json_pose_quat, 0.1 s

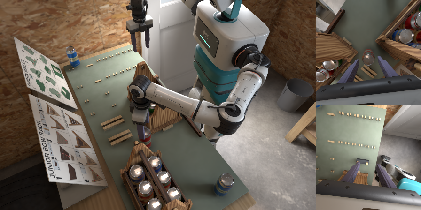R 389 -242 205, 0 0 -100, -98 -19 0, 64. L 518 244 164, 0 0 -100, 49 87 0, 73. Base. Camera 631 749 967, -20 -59 -78, -95 32 0
{"right": {"position": [0.389, -0.242, 0.205], "rotation": [0.003, -0.771, 0.637, 0.001], "gripper": 0.064}, "left": {"position": [0.518, 0.244, 0.164], "rotation": [0.002, -0.253, -0.967, -0.002], "gripper": 0.073}, "base": [0.000, 0.000, 0.000]}

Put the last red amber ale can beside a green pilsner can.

{"left": {"position": [0.518, 0.244, 0.141], "rotation": [0.001, -0.253, -0.967, -0.002]}}
